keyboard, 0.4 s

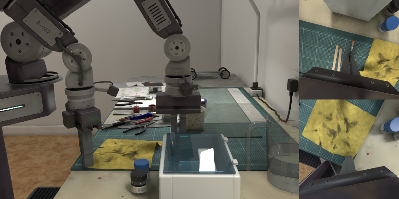R -169 332 701, 0 100 1, 54 1 -84, 0. L 64 323 754, -1 100 0, -100 -1 8, 6. Camera 345, -1 25 97, 100 4 0

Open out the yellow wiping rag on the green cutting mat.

L> f6 e1 x6
